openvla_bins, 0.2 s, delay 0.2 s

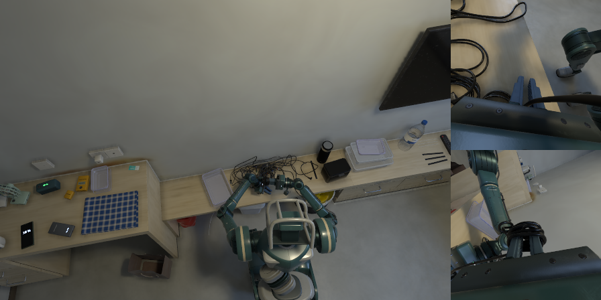R 245 195 1877, -99 -8 9, -3 -60 -80, 14. L 309 293 2096, 69 52 50, -30 84 -45, 11. Base. Camera 1998, -7 -50 -86

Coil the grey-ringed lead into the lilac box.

149 100 158 143 171 163 1 128 129 128 127 117 108 25 128 128 128
